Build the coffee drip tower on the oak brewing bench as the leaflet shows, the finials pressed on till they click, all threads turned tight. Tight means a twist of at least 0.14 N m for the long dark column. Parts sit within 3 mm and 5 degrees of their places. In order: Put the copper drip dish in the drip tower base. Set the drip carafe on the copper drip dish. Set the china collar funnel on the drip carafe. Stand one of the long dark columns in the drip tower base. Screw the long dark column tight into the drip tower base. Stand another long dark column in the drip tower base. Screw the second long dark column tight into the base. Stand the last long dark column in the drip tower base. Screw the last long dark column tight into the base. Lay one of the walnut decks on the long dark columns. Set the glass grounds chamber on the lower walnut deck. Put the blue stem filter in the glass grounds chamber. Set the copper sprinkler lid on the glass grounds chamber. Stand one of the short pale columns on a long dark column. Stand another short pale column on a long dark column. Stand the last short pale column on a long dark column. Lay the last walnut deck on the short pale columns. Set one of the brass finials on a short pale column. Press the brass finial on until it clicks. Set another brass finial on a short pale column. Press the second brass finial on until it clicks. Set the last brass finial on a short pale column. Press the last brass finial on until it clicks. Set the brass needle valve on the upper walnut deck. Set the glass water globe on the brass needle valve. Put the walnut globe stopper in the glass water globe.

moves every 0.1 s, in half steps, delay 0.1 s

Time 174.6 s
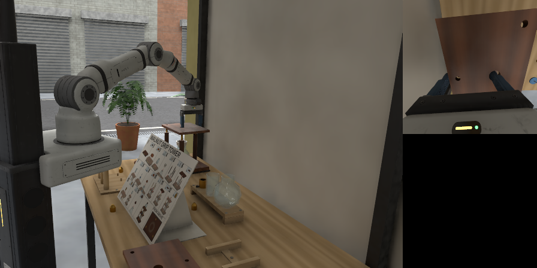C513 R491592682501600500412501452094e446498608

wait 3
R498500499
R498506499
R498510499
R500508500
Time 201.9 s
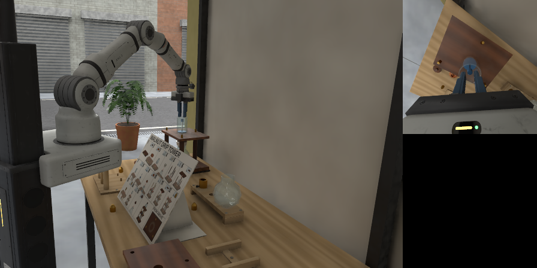C513 R478573675501600500590499456019e437476600

R426440471
R409482465
R409524465499500502535
R422566470
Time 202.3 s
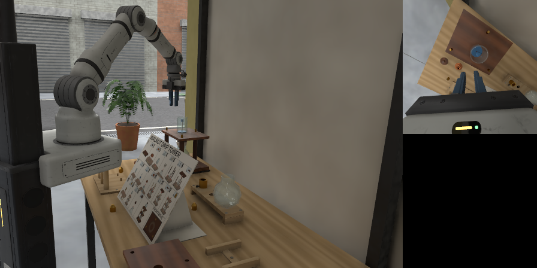C513 R465560670501600501590499456019e429464593

R438590478
R449602480
R451604481
R451602481
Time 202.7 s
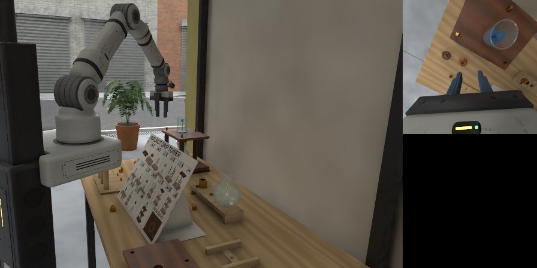C513 R451577665500600500590500456041e424463595

R452602482
R457604483
R463606484
R471608489
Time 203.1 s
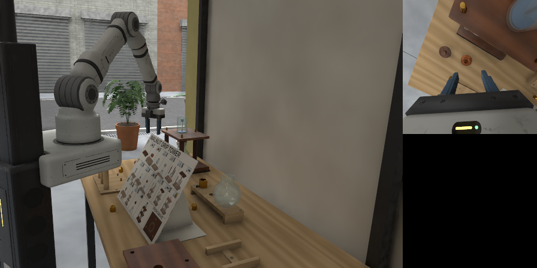C513 R441598661500600500590500456054e422471602

R484610492
R490604496
R495592497
R497568498
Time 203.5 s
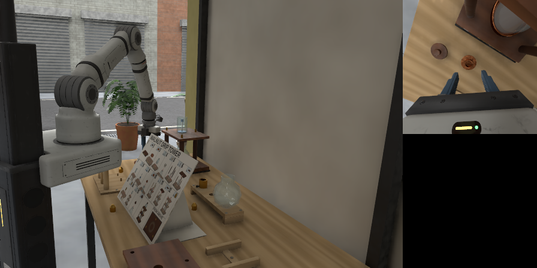C513 R437623660500600500590500456054e423488613

R498544499
R500522500
hold
hold
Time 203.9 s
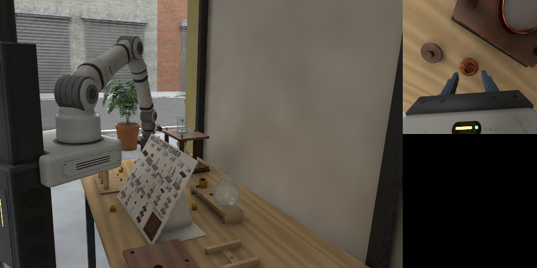C513 R437632660500600500590500456054e424493615

hold
hold
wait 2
R499508502
R498520503
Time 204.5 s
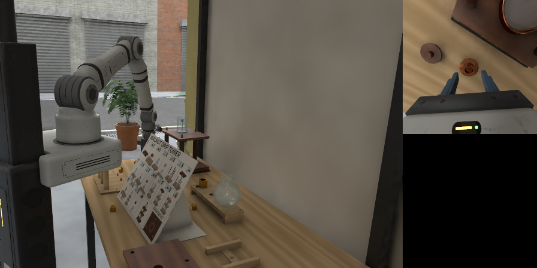C513 R437632660500600500590500456054e424492615

R498534503
R498540503
R499536502
R500526500
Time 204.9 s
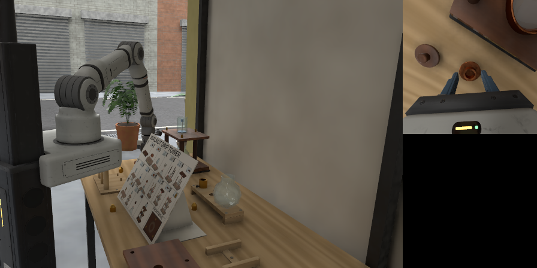C513 R437639661500600500590500456054e424499618

R500514500
hold
hold
R500498500500500500470
hold
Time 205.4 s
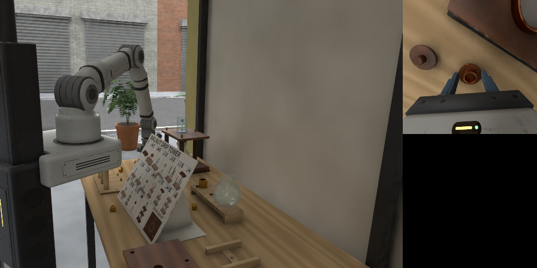C513 R437641661500600500590500456054e424501618

hold
hold
hold
hold
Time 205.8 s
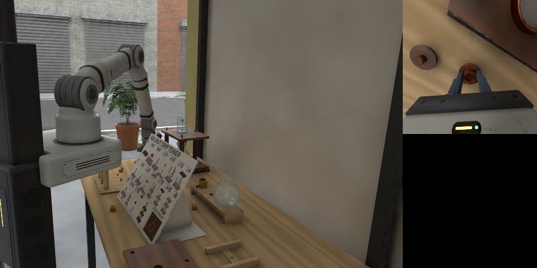C513 R437641661500600500590500456031e424501618

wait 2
R500480500500500500504
R500458500
R500426500
R501404498
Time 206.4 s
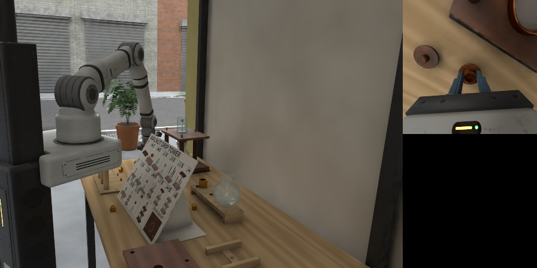C513 R437637661500600500590500456031e424497617

R503388499
R504386500
R507384504
R511386505
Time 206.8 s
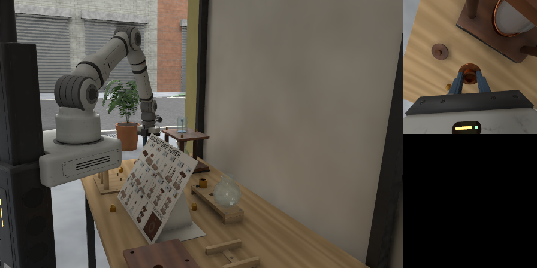C513 R437616661500600501590500456031e422481610

R522388509
R536392513
R546394517
R549396519
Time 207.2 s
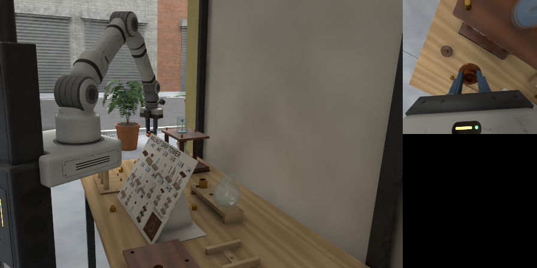C513 R441593662500600500590500456031e422468600

R551398520
R556400520
R561404524
R569414526
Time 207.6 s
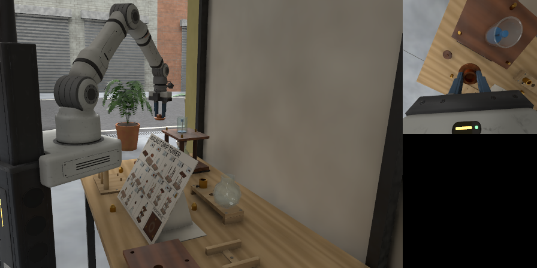C513 R452572666500600500590500456031e424462594

R581442532
R594476535
R588520533
R570546527
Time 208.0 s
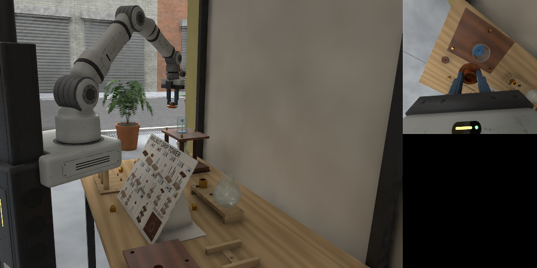C513 R468559672500600500590500456031e431466595

R542552516
R519540507
R506522501
R503506499501500498500
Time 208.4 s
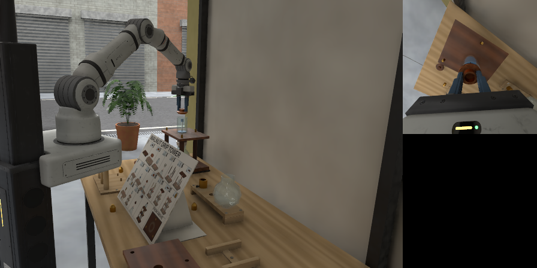C513 R479569676500600500590500456031e438477600

hold
hold
hold
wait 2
R498502499
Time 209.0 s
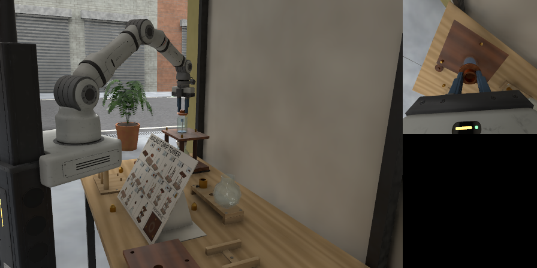C513 R479569676501600500590499456031e438476600

R498506496
R498508496
R498508496
R498508496
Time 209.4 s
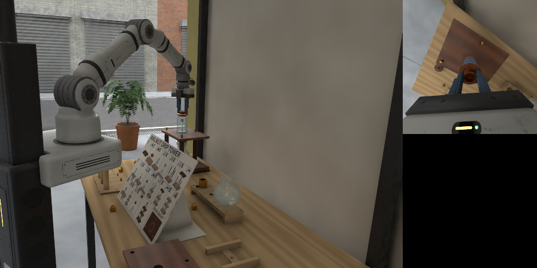C513 R479571676501600500590499456031e437476600

R499510497
R498510499
R500510500
R500510500
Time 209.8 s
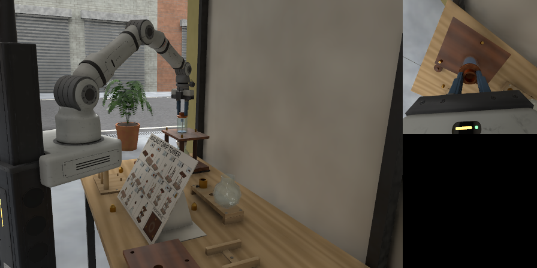C513 R478573675501600500590499456031e438477600

R500510500
R498508499
hold
hold
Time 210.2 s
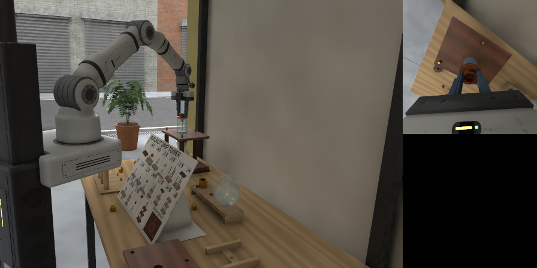C513 R478574675501600500590499456031e438477601

R500500500
hold
hold
hold
hold
hold
R500500500500500500517
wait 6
